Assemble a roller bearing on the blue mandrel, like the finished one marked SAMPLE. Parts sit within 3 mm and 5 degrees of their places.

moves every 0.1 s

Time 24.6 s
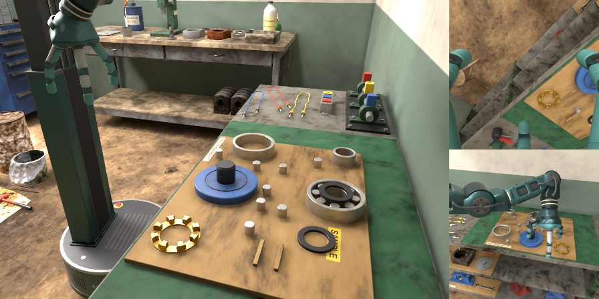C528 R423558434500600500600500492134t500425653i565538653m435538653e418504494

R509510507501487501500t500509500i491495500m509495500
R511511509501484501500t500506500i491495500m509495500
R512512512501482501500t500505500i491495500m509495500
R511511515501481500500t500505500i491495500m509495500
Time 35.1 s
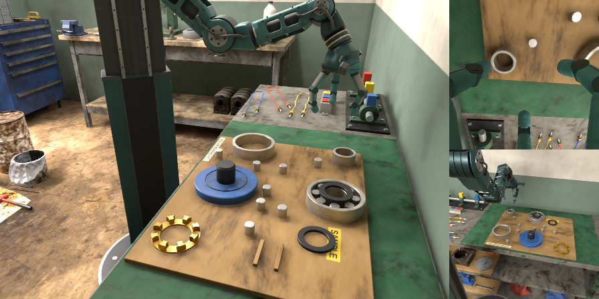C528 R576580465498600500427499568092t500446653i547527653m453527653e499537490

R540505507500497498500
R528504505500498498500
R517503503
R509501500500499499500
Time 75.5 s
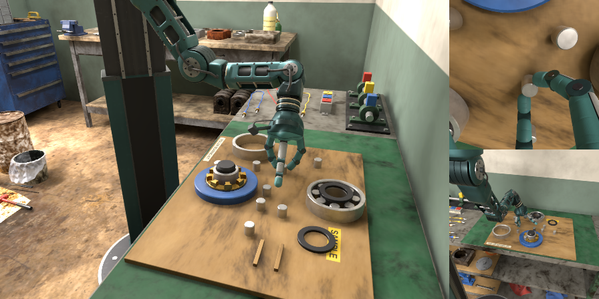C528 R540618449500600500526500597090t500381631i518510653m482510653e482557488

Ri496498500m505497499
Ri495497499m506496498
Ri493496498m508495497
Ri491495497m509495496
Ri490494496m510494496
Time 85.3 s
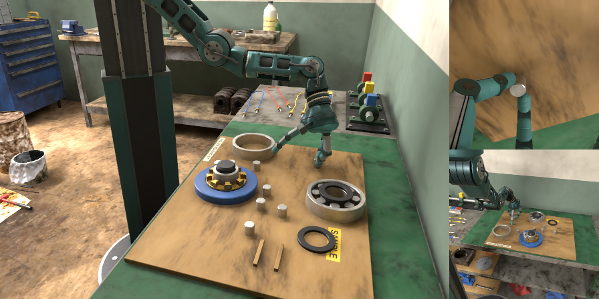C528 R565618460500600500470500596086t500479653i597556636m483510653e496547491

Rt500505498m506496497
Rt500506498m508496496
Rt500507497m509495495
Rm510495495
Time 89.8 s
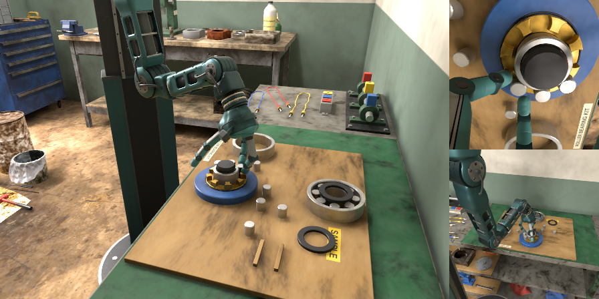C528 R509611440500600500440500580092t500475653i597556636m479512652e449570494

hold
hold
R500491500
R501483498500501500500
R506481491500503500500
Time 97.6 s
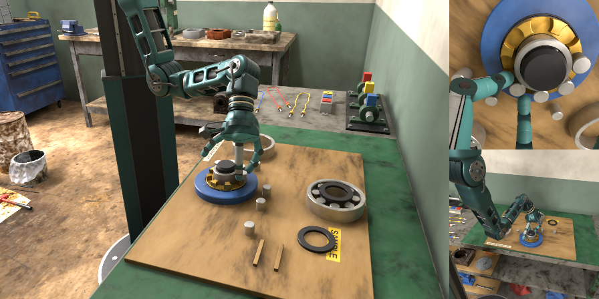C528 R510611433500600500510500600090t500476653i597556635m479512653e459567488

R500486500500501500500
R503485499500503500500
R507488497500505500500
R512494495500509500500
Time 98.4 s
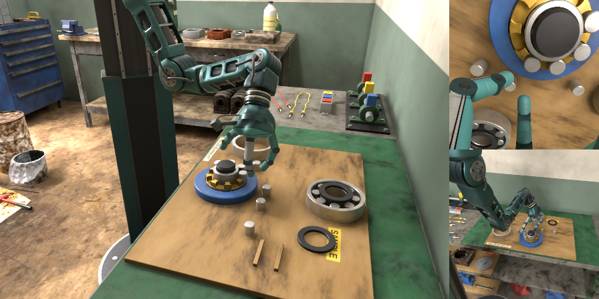C528 R520607429500600500535500594090t500476653i597556635m479512653e471561482

R516509493500513500500
R512508496500509500500
R508505498500506500500
R504502499
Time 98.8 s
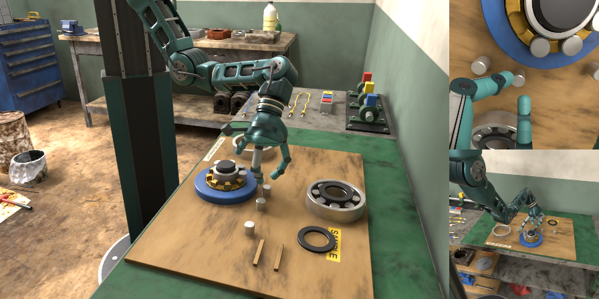C528 R525611427500600500549500587090t500476653i597556635m479512653e478557478

hold
hold
R500505500
R500510500
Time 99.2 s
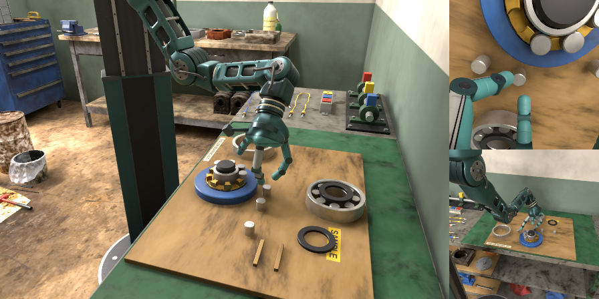C528 R525611427500600500549500587090t500476653i597556635m479512653e478556478

R500513500
R500514500
R500511500
R500507500
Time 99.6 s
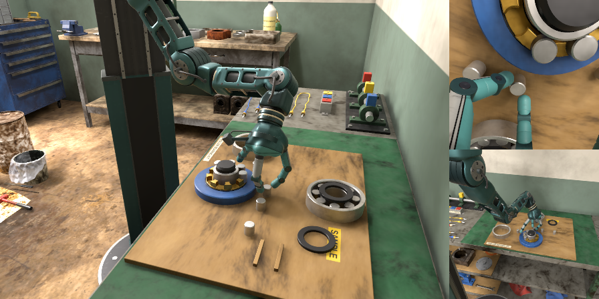C528 R525617427500600500549500587090t500476653i597556635m479512653e478556478

hold
R500501500
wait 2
Rt500504500m505497500
hold
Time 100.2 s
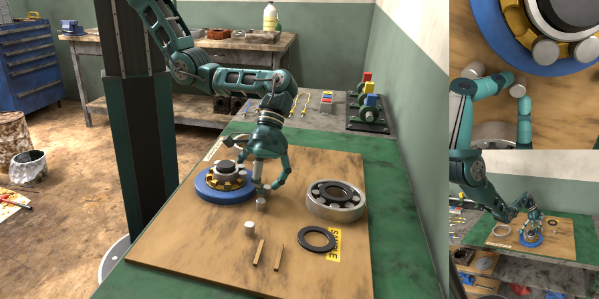C528 R525618427500600500549500587089t500477653i597556635m480512653e478556478

hold
Rt500502500m504498499
Rt500503499m506497498
Rt500504499m508496497
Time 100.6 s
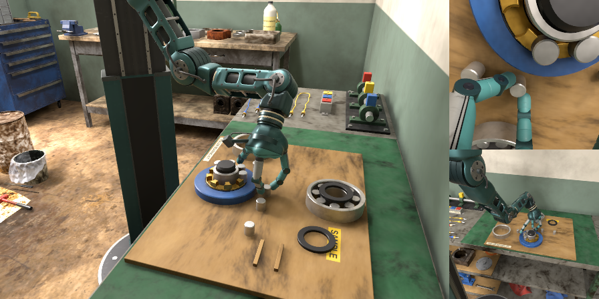C528 R525618427500600500549500587085t500479653i597556635m483510653e478556478

Rt500505498m509495496
Rt500506498m509495496
Rt500507497m510494495
hold
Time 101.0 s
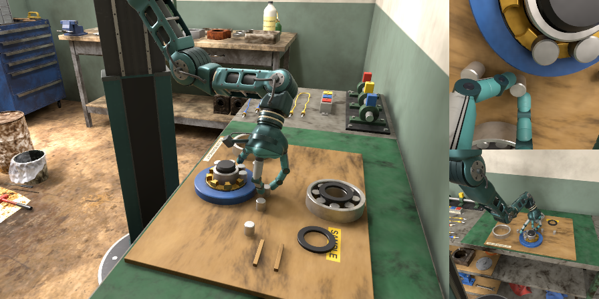C528 R525618427500600500549500587084t500479653i597556635m484509653e478556478

hold
R499492500
R498483500500501500500
R493475500500502500500
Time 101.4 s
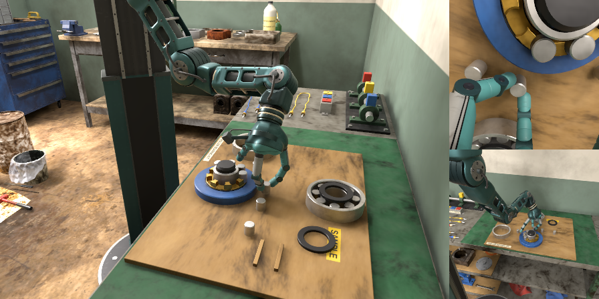C528 R525614427500600500549500587084t500480653i597556635m484509653e478557478

R486470500500504500500
R478470500500506500500
R473473500500507500500
R470484500500508500500
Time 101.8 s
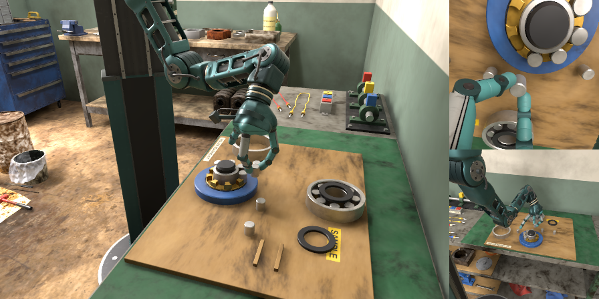C528 R516602427500600500556500583084t500480653i597556635m484509653e473559479

R470495499500509500500
R476502499500508501500
R484503500500505501500
R492502500
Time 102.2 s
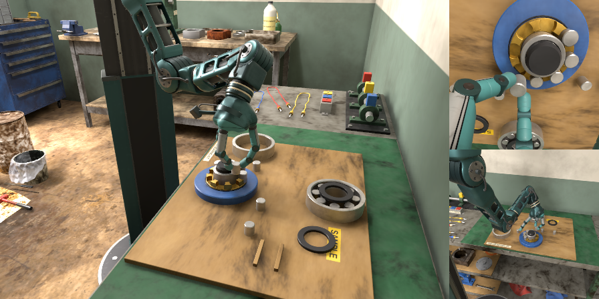C528 R506601427500600500565500576084t500480653i597556635m484509653e468562480

hold
hold
R501504500
R501508500
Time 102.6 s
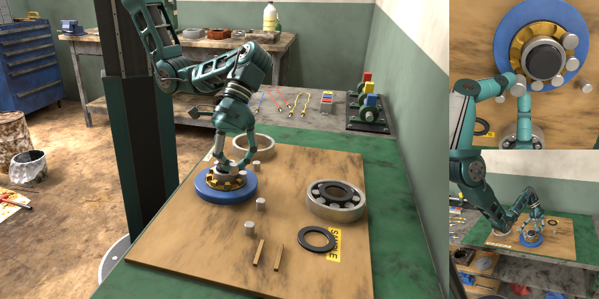C528 R506602427500600500565500576084t500480653i597556635m484509653e467563480

R501511500
R501513500
R500514500
R500513500
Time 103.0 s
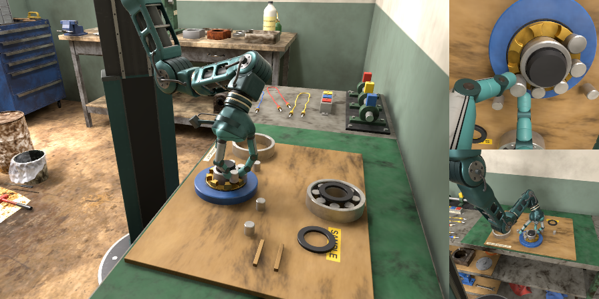C528 R506608427500600500565500576084t500480653i597556635m484509653e467563481

R500510500
R499507500
hold
hold
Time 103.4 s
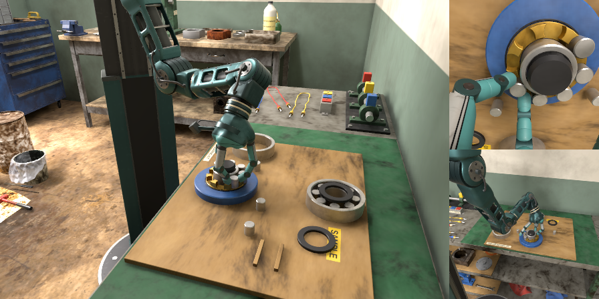C528 R506611427500600500565500576084t500480653i597556635m484509653e466563481

hold
Rt500493500m494503500
Rt500490500m493504500
Rt500489499m493504499
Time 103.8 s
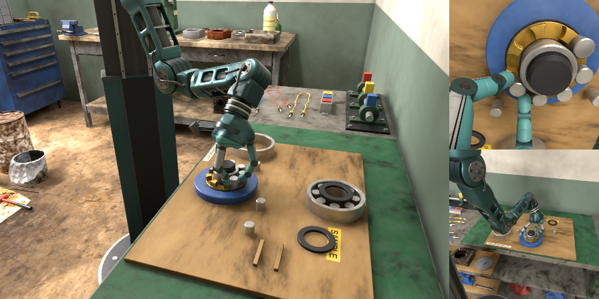C528 R506611427500600500565500576090t500475653i597556635m481511653e466563481

R500500500t500496500m496502500
Rt500504500m501500500
Rt500507501
hold
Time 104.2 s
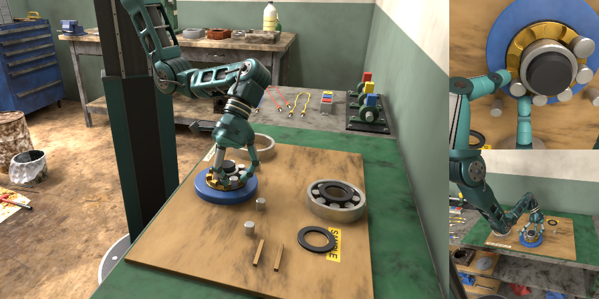C528 R506611427500600500565500576092t500474653i597556635m479512653e466563481

Rt500503500
hold
hold
R500491500
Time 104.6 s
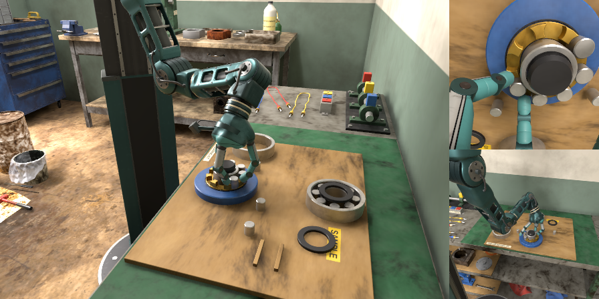C528 R506611427500600500565500576090t500476653i597556635m479512652e466563481

R501481502
R505473508500498500500
R510471515500494500500
R517479525500490500500
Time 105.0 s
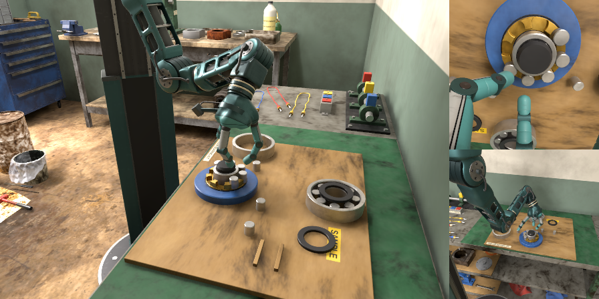C528 R509600432500600499560500580090t500476653i597556635m479512652e468563482

R523491534501487500500
R525507539501485500500
R524519538500484500500
R522524535500485500500
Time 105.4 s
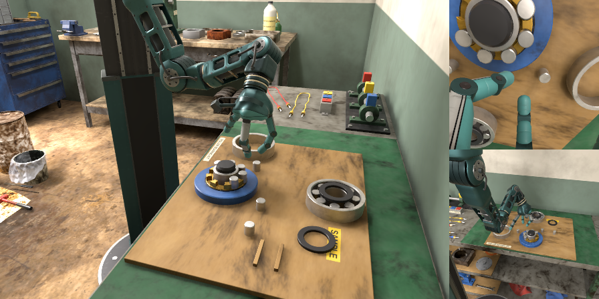C528 R519604448500600500541501591090t500476653i597556635m479512652e469564489

R520523530500488500500
R514518523501491500500
R509512514501494499500
R505506506
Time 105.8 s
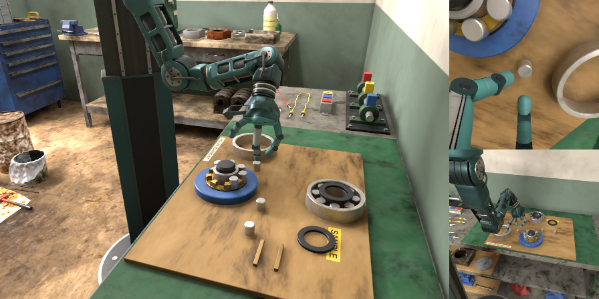C528 R525611456500600500530500595090t500476653i597556635m479512652e469565493

R501502502
R500500500500500500500
hold
Rt500498500i495497505m492505500
Ri487493510m488507502
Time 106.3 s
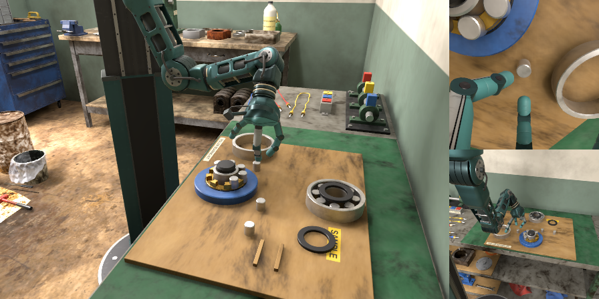C528 R525611457500600500530500595091t500476653i595555638m476514653e469565494

Ri487492510m486508503
Ri486492510m485508503
Ri486492508m485509502
Ri486492508m485509501
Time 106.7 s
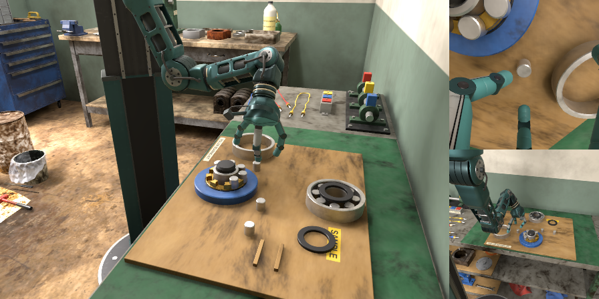C528 R525611457500600500530500595092t500475653i578545650m458524656e469565494

Ri485491507m485509500
Ri485491506m485509499
Ri485491505m485509498
Ri485491504m485509497
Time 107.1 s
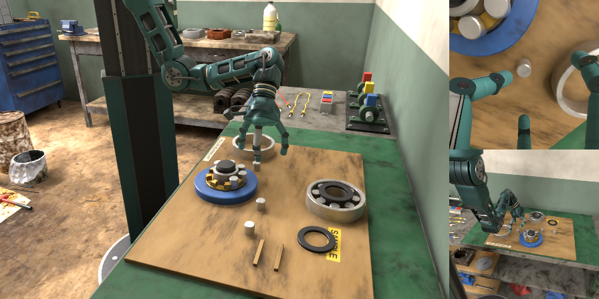C528 R525611457500600500530500595093t500475653i560535657m440535655e469565494

Ri485491503m485509496
Ri484491502m485509495
Ri484491501m485508494
Ri485491500m486508493
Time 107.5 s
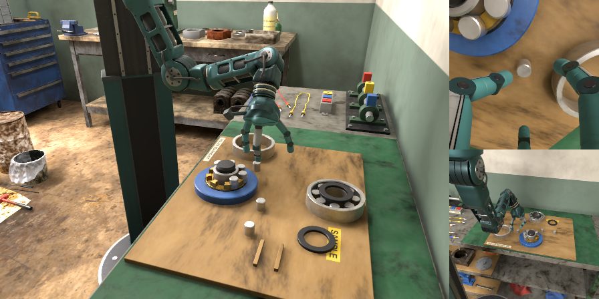C528 R525611457500600500530500595093t500475653i542524659m422545650e469565494

Ri487493499m486508491
R499502500i491495499m486508491
R499504500i493496498m487507490
R500506500i495497498m491505492
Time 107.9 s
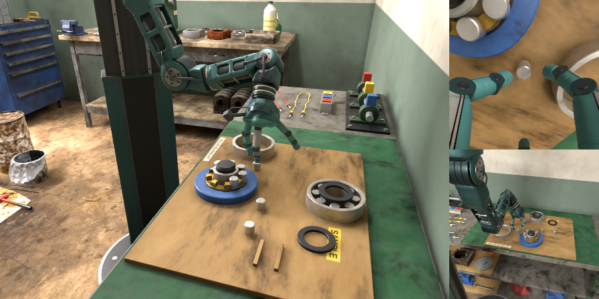C528 R525612457500600500530500595096t500475653i530517658m406554639e469565494

R500508500i496498498
R500509500i496498498
R500510500i496498498
R500509500i496498498
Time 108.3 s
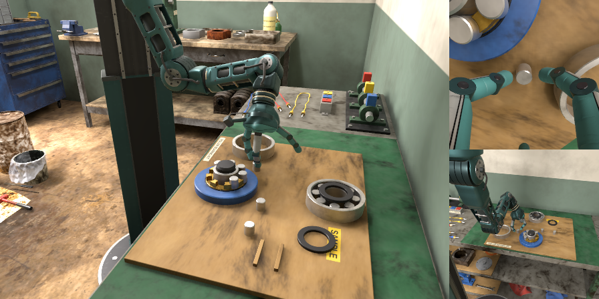C528 R525616457500600500530500595095t500475653i526515655m403556635e468565494

R500507500i496498497
R500505500
hold
hold
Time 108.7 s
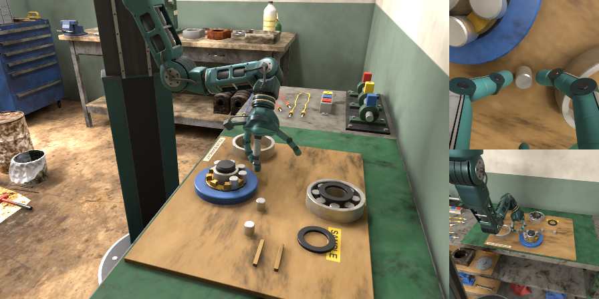C528 R525618457500600500530500595092t500475653i522513653m403556635e468565494

hold
Rt500506500i493496500
hold
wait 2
Rt500503499i495497498
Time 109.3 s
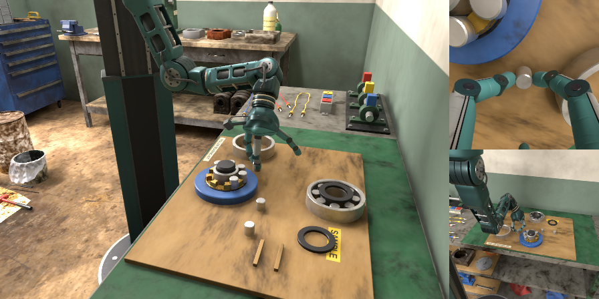C528 R525618457500600500530500595086t500479653i518510653m403556635e468565494

Rt500504498i494496497
Rt500505498i492495496
Rt500506498i491495496
Rt500506497i490494495
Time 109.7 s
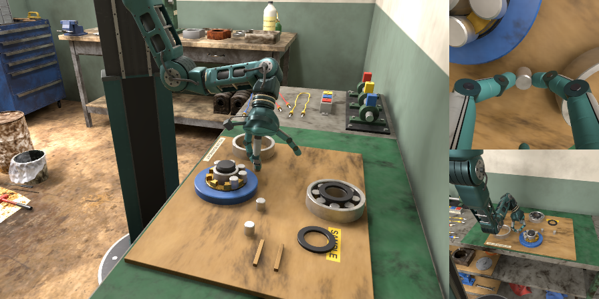C528 R525618457500600500530500595084t500480653i516509653m403556635e468565494

Rt500507497
hold
hold
R499493499
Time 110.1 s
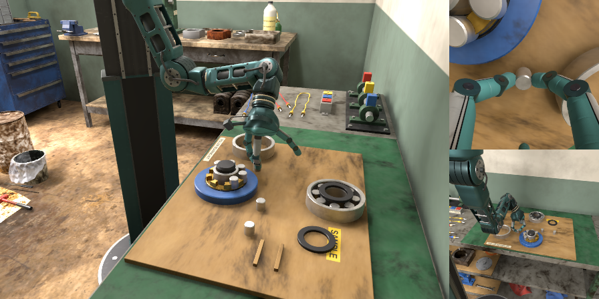C528 R525618457500600500530500595084t500480652i516509653m403556635e468565494

R496485498
R490476495500502500500
R482471491500503500500
R476467486500504500500
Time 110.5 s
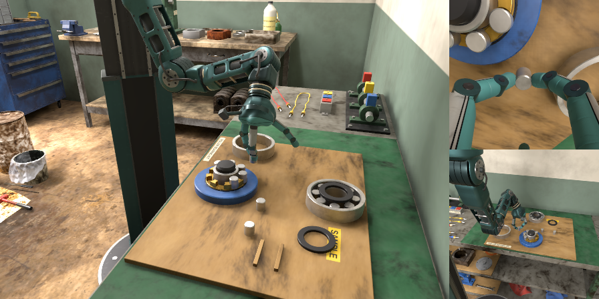C528 R521609454500600500532500595084t500480652i516509653m403556635e466566493

R472467484500505500500
R470472482500506501500
R469481482500506501500
R468491482500506501500
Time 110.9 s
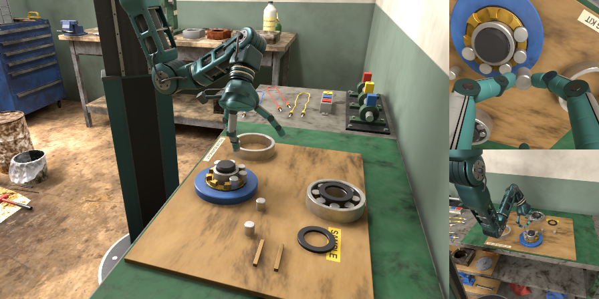C528 R508597447500600500540500592084t500480652i516509653m403556635e462567491

R468500482500507500500
R471506483500507500500
R475509485500506501500
R483511490500504501500
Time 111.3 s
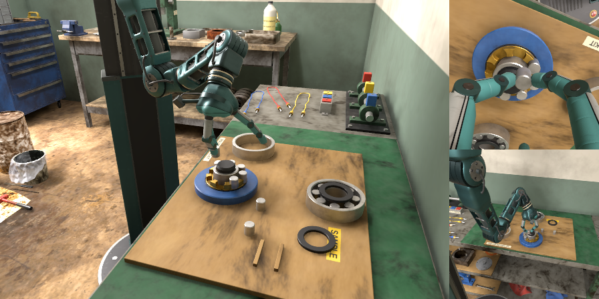C528 R496598440500600500549500587084t500480652i516509653m403556635e456569490

R491512495
R497508498499501500500
hold
hold
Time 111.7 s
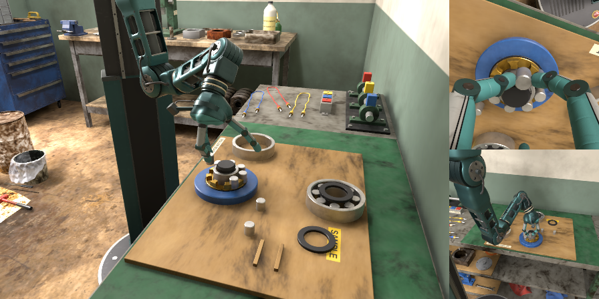C528 R493602438500600500550500586084t500480652i516509653m403556635e454569491

hold
R499503500
R499507500
R499511500
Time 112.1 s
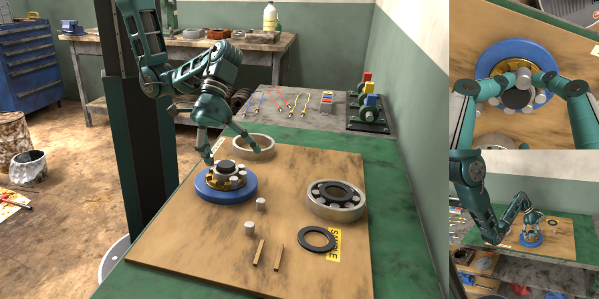C528 R493603438500600500550500586084t500480652i516509653m403556635e453569492

R500513500
R500514500
R500513501
R500510501
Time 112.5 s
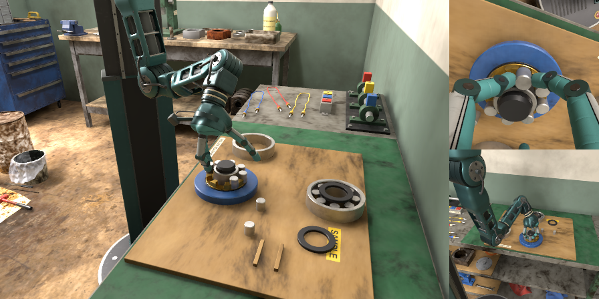C528 R493609439500600500550500586084t500480652i516509653m403556635e452570493

R500507500
hold
hold
hold
Rt500496500i506503500
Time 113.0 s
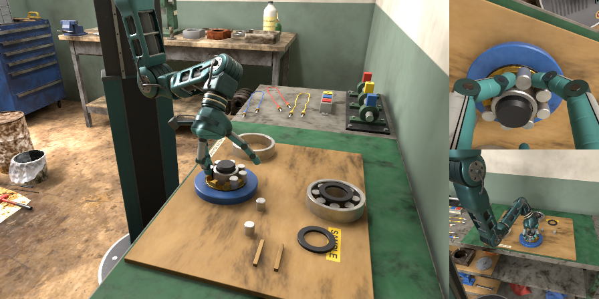C528 R493611438500600500550500586084t500480652i516509653m403556635e451570493

Rt500495500i507504500
Rt500494500i506504499
R500500500t500498500i504502500
Rt500501500i500500501
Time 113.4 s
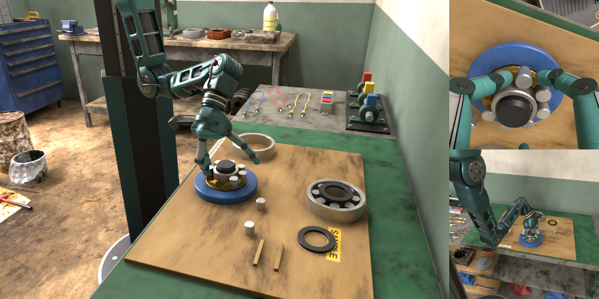C528 R493611438500600500550500586092t500475652i522513653m403556635e451570493

Ri499499501
Ri498499500
Rt500501500
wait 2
R500493500
R500484499
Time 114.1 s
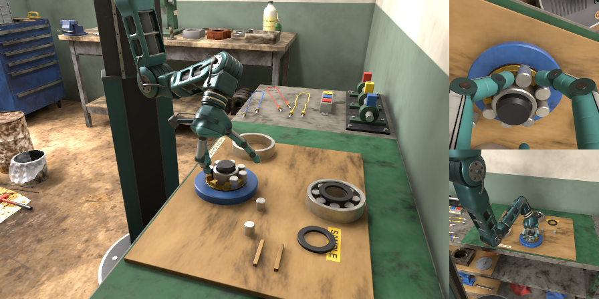C528 R493609438500600500550500586090t500477652i521512652m403556635e451570493

R503477494500498500500
R506475487501496500500
R511478478501493500500
R515484470500491500500
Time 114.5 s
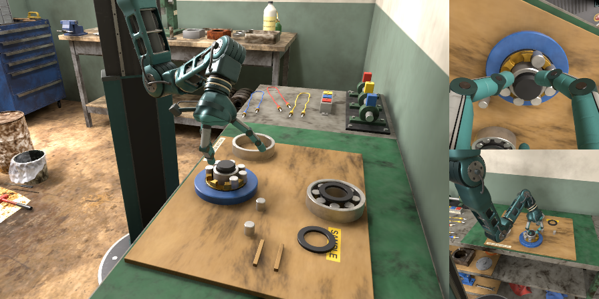C528 R496599431500600500544499590090t500477652i521512652m403556635e457568488

R518494462500488501500
R520502458500487500500
R521509457499486500500
R521513457499486499500
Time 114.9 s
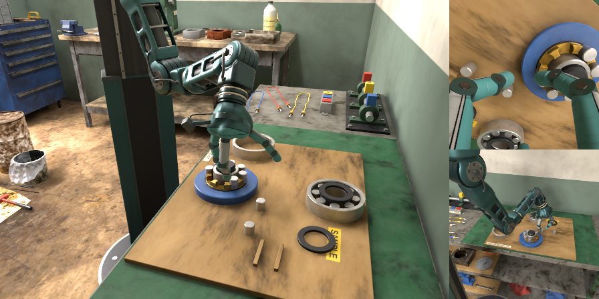C528 R505601413499600501525500597090t500477652i521512652m403556635e465562477

R521516457499486499500
R520518459499486499500
R518517464499487499500
R515515469499489499500
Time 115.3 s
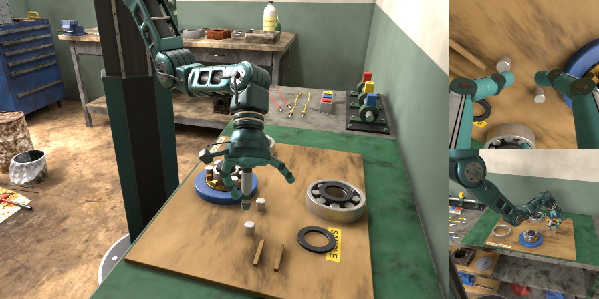C528 R513608396500600501505499600090t500477652i521512652m403556635e471555465

R511512478499492499500
R507508486499495500500
R503504494
R501501499500499499500
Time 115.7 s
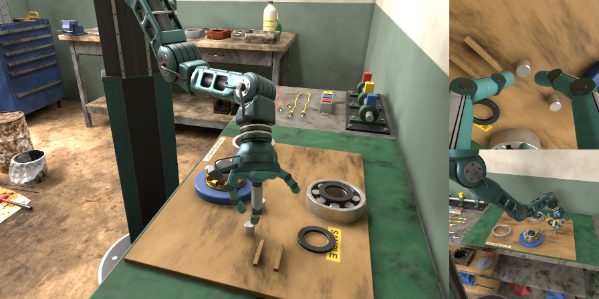C528 R515611391499600500499500600090t500477652i521512652m403556635e474549460

hold
R500500500
R500501500
R500505500
